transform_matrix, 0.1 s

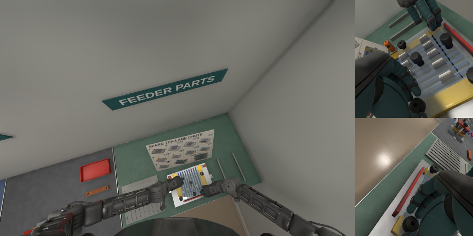R 70 -199 60, 0 0 -100, -38 93 0, 29, tips 14 25 124, 24 68 125, 6 69 125, -10 42 60. L 110 6 60, -1 0 -100, -37 93 0, 26, tips 17 -26 124, 24 -67 125, 6 -68 125, -10 -42 57. Base. Head 0 69. Camera 216 0 992, 36 0 -93, 0 -100 0
right matrix: -0.926 -0.377 0.002 0.070 -0.377 0.926 0.000 -0.199 -0.002 -0.001 -1.000 0.060; gripper: 0.029; thumb: 0.014 0.025 0.124; index: 0.024 0.068 0.125; middle: 0.006 0.069 0.125; ring: -0.010 0.042 0.060
left matrix: -0.929 -0.371 -0.005 0.110 -0.371 0.929 0.003 0.006 0.004 0.005 -1.000 0.060; gripper: 0.026; thumb: 0.017 -0.026 0.124; index: 0.024 -0.067 0.125; middle: 0.006 -0.068 0.125; ring: -0.010 -0.042 0.057
base: 0.000 0.000 0.000
head: 0.000 1.201

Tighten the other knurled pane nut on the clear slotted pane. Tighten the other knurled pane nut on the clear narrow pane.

right matrix: -0.699 -0.715 -0.006 0.071 -0.715 0.699 -0.001 -0.199 0.005 0.004 -1.000 0.060; gripper: 0.030; thumb: 0.014 0.024 0.124; index: 0.024 0.069 0.126; ring: -0.010 0.041 0.064
left matrix: -0.697 -0.717 0.002 0.110 -0.717 0.697 0.003 0.005 -0.004 0.000 -1.000 0.059; gripper: 0.030; thumb: 0.016 -0.024 0.125; index: 0.024 -0.069 0.126; middle: 0.006 -0.070 0.126; ring: -0.010 -0.041 0.062
head: 0.002 1.198
